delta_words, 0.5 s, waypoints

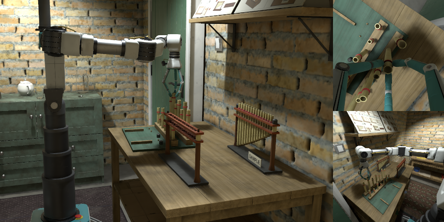R 44 321 2006, 0 100 0, 95 0 32, 21, tips 0 -18 199, 14 8 200, -14 8 200. Base. Camera 1333, 0 20 98, 100 -1 0

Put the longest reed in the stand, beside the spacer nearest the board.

R close 20t500510497i487493496m513493496 B500500500
